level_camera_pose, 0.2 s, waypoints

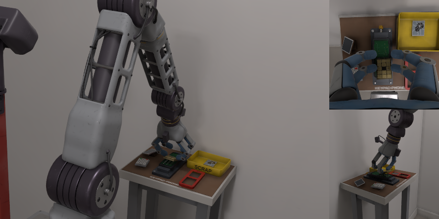R 84 630 1328, 17 92 36, 90 0 -43, 28, tips 18 -22 131, 18 22 130, -18 22 131, -18 -25 132. Camera 678, 3 34 94, 100 -8 0
R521657582517592536590500457028t500500500i500500500m500500500r500500500

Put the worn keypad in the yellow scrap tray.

R535656584522587544590500456028m500499499r500503499
